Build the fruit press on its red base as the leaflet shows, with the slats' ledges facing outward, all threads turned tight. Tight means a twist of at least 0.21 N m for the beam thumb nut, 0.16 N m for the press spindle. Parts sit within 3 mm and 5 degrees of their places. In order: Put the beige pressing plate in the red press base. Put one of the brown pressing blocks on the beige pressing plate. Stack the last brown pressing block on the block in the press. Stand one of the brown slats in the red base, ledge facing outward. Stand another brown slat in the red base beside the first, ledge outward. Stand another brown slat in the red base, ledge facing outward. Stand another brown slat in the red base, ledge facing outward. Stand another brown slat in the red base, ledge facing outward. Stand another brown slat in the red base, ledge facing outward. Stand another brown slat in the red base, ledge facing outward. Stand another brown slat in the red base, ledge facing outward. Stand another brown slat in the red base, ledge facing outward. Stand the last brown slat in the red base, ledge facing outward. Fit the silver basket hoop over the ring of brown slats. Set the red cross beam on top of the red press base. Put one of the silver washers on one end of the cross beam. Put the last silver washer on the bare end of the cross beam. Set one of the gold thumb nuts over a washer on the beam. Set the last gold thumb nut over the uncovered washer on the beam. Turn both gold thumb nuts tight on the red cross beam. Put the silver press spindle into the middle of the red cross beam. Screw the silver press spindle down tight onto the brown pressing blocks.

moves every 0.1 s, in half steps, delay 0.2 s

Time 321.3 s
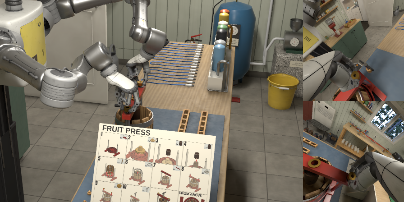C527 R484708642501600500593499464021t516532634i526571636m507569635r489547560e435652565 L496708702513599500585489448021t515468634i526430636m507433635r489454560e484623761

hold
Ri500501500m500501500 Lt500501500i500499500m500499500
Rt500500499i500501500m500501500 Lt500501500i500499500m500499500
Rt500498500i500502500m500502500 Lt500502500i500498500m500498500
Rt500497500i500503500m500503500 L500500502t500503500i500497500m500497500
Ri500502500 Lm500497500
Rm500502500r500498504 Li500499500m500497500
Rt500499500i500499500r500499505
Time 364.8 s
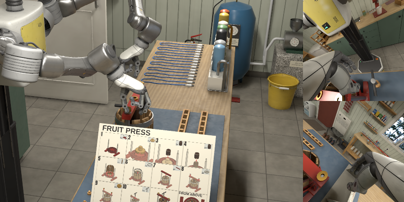C527 R490698615500600500600500501033t514526635i526575635m507575635r489544571e406626550 L479711720507600505590492543042t514478634i526420635m507420635r489456571e471621798

R446470392500470500500 L475586527493414503500e463530560
R448470398500476500500 L509590513492420502500e484532532
R455472405500486500500 L533584500492432502500e503530507
R465476413 L540570494494446501500
R476482427 L531552494496462499500
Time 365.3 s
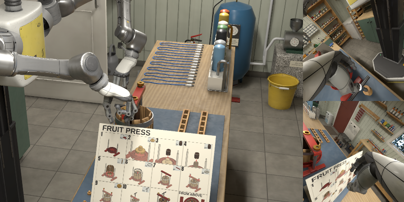C527 R477691587501600500597499524033t514526635i526575635m507575635r489544571e373621544 L476732726500600502538498593042t514478634i526420635m507420635r489456571e464628811

R485488444 L518540497497478496500
R491492465 L506526499497490496500
R495494485 L500512502498496498500
R496496499498498500500
hold
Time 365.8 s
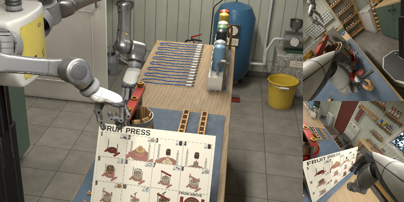C527 R474688574500600500597499524033t514526635i526575635m507575635r489544571e365620544 L481742724499600500519500598042t514478634i526420635m507420635r489456571e467630808

hold
hold
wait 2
R498498500 L496498503
hold
hold
